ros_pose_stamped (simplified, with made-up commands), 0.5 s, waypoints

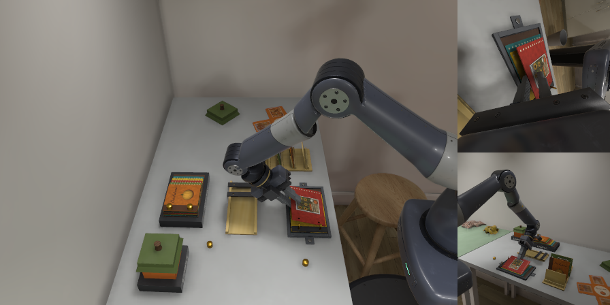R 442 -122 49, -69 -7 -72, -71 -6 70, 18. Base. Camera 475 604 869, 15 -74 -66, -99 -16 -5
pose: {position: {x: 0.4423, y: -0.1217, z: 0.0492}, orientation: {x: 0.684, y: -0.625, z: -0.253, w: 0.278}}
gripper: {position: 0.0184}
base: {forward: 0.0000, left: 0.0000, turn_left: 0.000}

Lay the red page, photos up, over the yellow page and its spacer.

pose: {position: {x: 0.4460, y: -0.1210, z: 0.0431}, orientation: {x: 0.712, y: -0.650, z: -0.177, w: 0.197}}
gripper: {position: 0.0569}
